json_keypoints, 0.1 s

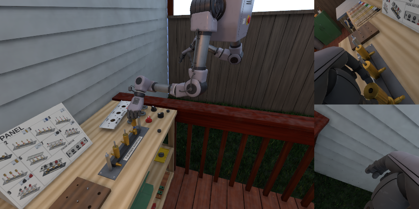R 399 -330 286, 0 0 -100, 100 0 0, 96, tips 15 -12 123, 26 105 124, 5 106 125, -16 106 122, -40 102 103. L 335 440 141, 4 3 -100, 26 -97 -2, 14, tips 15 -25 124, 22 -64 126, 5 -45 63, -12 -43 56, -28 -40 51. Base. Camera -270 991 686, 53 -69 -49, -81 -59 -4
{"right": {"points": [399.9, -330.1, 405.7, 341.3, -330.2, 286.0, 457.3, -329.9, 285.4], "thumb": [15.0, -12.1, 123.1], "index": [25.9, 105.4, 124.4], "middle": [5.0, 106.3, 125.3], "ring": [-16.1, 106.2, 121.7], "little": [-39.7, 102.0, 103.2]}, "left": {"points": [329.9, 436.1, 260.6, 339.1, 423.6, 140.4, 330.3, 456.7, 141.1], "thumb": [15.2, -25.1, 124.1], "index": [21.9, -63.8, 125.5], "middle": [5.0, -44.8, 62.9], "ring": [-11.7, -42.5, 55.8], "little": [-27.7, -39.8, 51.4]}, "base": [0.0, 0.0, 0.000]}

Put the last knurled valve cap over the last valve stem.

{"right": {"points": [400.0, -330.0, 405.7, 341.4, -330.1, 286.0, 457.4, -329.8, 285.4], "thumb": [15.0, -12.0, 123.1]}, "left": {"points": [329.7, 436.3, 244.0, 337.3, 430.5, 123.9, 332.1, 449.8, 124.3], "thumb": [17.5, -37.1, 121.1], "index": [21.0, -52.2, 121.7], "middle": [5.0, -44.9, 62.9], "ring": [-11.5, -42.1, 56.5], "little": [-27.3, -39.5, 52.0]}, "base": [0.0, 0.3, 0.000]}
